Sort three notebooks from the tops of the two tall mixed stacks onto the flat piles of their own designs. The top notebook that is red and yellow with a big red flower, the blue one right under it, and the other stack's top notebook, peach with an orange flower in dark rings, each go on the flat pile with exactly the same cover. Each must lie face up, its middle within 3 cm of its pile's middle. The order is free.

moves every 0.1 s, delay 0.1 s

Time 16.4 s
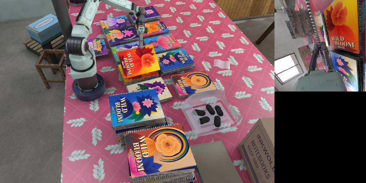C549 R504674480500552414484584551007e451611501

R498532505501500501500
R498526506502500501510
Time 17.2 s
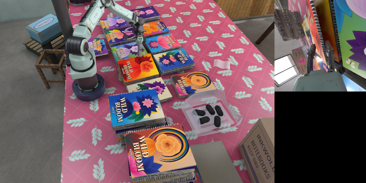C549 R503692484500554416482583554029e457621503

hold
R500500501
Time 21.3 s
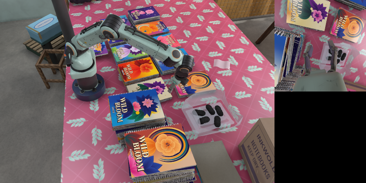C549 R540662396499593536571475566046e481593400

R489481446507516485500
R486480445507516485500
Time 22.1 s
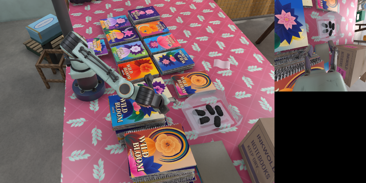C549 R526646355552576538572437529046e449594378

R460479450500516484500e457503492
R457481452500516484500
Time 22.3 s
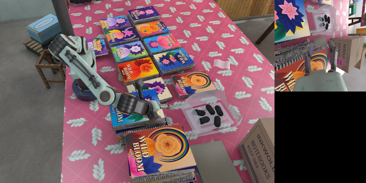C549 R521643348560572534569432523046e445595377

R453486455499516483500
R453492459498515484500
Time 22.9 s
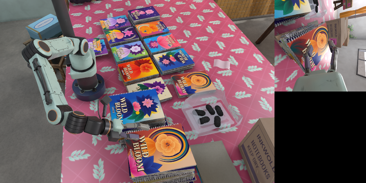C549 R501641329582555516554417510046e425598375

hold
hold
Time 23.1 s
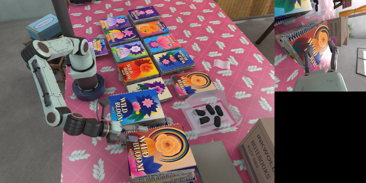C549 R501642329583554515554416510046e424598374

R500500500
R500502500
R499511499
R496520500
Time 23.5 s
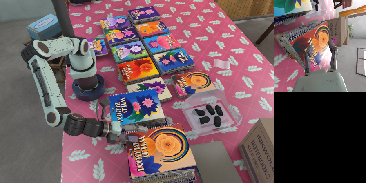C549 R501642329582555515554416510046e424598374

R485519502
R474511504
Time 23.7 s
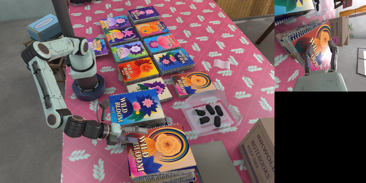C549 R500645329582555515554416510046e424599374

R465505504501500500500
R464501505
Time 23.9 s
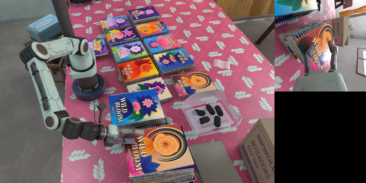C549 R496647329583554515553416510044e421599374

R469492503
R475484500
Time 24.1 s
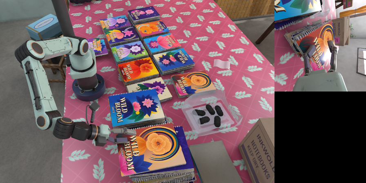C549 R490648330583554515553416510044e418598376

R474487495
R471498490
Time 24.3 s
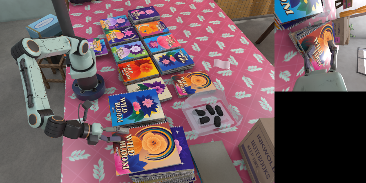C549 R485645330583554515553416510045e415597377

R475515489
R488527491
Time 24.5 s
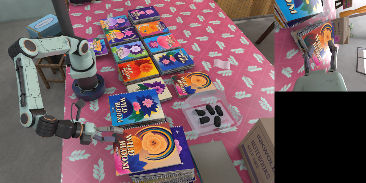C549 R480644329583554515553416510045e412598377

R504528495
R516521499
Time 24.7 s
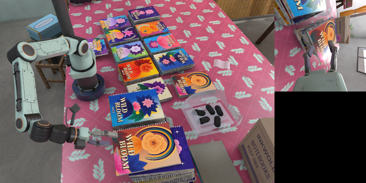C549 R477648327583554515553416510046e411601376

R515511501
hold
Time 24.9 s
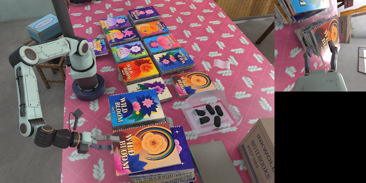C549 R479653327583554516553416510046e413603374

R502501500
hold
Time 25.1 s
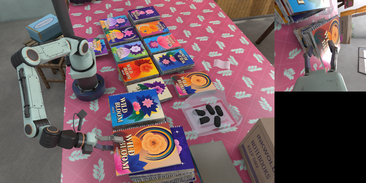C549 R481654327583554516553416510046e414603374

hold
R500500500500500501490
R500501501499500501460
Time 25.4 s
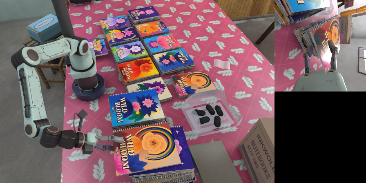C549 R482654327583554515553416510046e414603374

R500501501499500500460
R500500501500500500460
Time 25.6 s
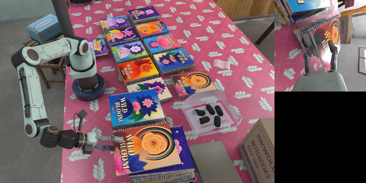C549 R482654327582555515554416510045e414603374

R500500500500500500467
R500500500
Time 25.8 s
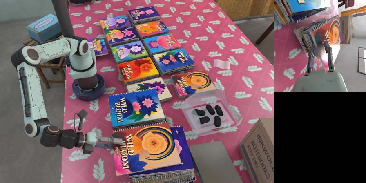C549 R482654327582555515554416510019e414603374

hold
R500499500
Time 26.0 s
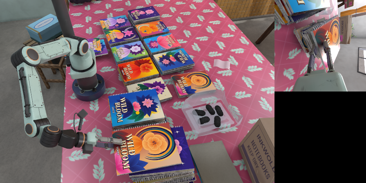C549 R482654327583554515553416510018e414603374

R501489500
R502478500
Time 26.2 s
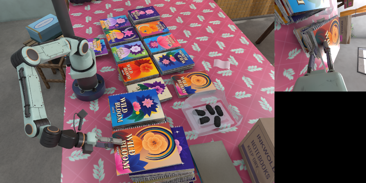C549 R482653327583554515553416510017e414603374

R504464501
R508456502
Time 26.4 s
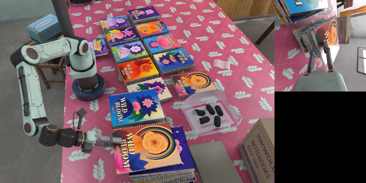C549 R482650327583554515553416510016e414602375

R513452502
R516451503
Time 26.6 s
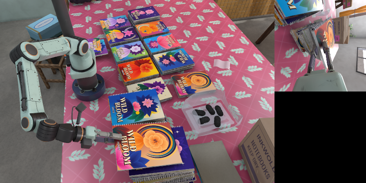C549 R483641327583554515553416510012e414598377

R515449503
R512451502
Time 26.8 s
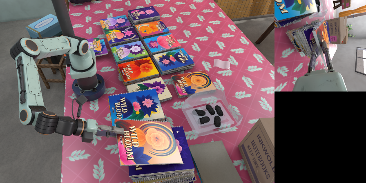C549 R486632328583554515553416510008e415596378

R507465501
R504481501
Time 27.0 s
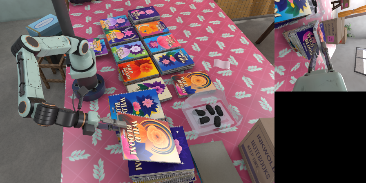C549 R488626328582555515554416510007e416595378

hold
hold
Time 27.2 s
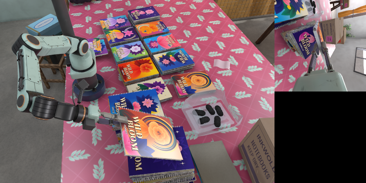C549 R488621328582555515554417510007e417595378

hold
R511497508
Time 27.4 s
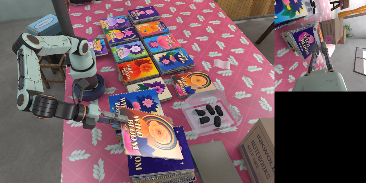C549 R489621329582555515554417510007e417595378

R522494518500500499500
R535496530
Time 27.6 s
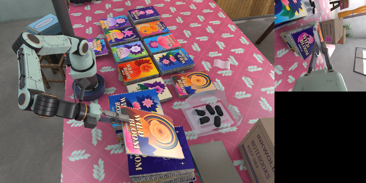C549 R492620331582555515554416510007e418592380

R541501537
R544507542
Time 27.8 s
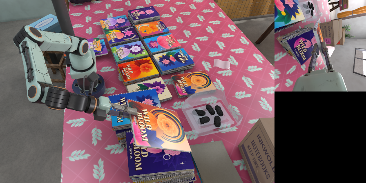C549 R497620335582555515554416510007e419590381

R544510544
R542512545
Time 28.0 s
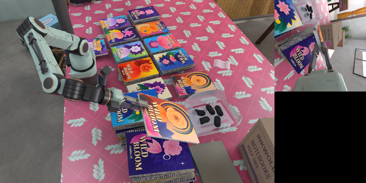C549 R505621343582555515554416510007e422585385

R541512546
R539514547
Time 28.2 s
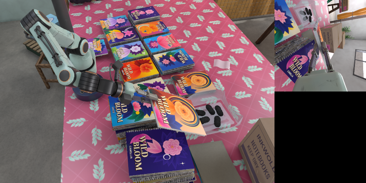C549 R512623351582555515554416510007e426581389

R538514548
R537515549500499499500
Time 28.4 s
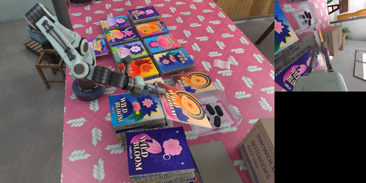C549 R519626359582555515554416510007e429579392

R535515550
R533517551
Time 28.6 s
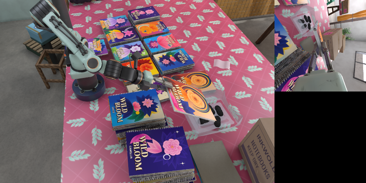C549 R528629370583554515553416510007e434576395

R532517551
R530518552e519498504
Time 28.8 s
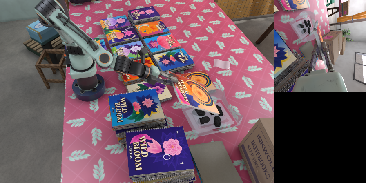C549 R532632377583554515553416511007e436575396

R529518553
R527520554
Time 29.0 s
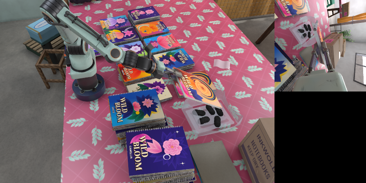C549 R537635386583554515553416511007e440575397

R526520554
R523521554
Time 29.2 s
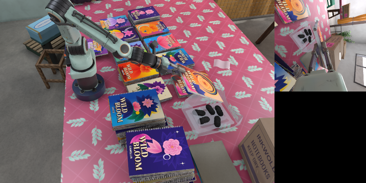C549 R542639396583554515553416511007e443575398

R522522554
R520524555501499500500
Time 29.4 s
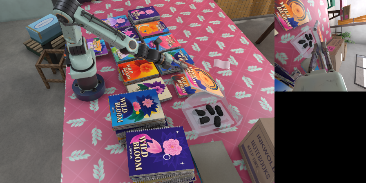C549 R546642406583554515553416511007e448575398

R519526555
R517527554
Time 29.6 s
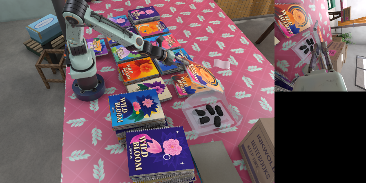C549 R551648418582554516553416510007e458578399

R515530553e543520502
R513533551
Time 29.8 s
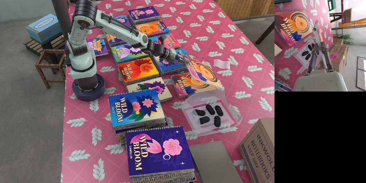C549 R553652425582554516553416510007e461579399

R511537548500499499500
R508539538
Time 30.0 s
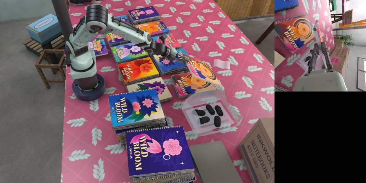C549 R555658434582554516553416510007e469583400

R505539527
R501539514
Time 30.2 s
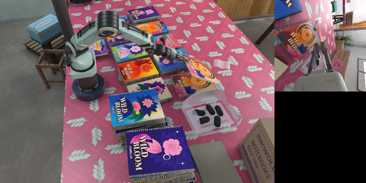C549 R557665441583554517553416511007e478589401

R497538505
R492536500500500501500
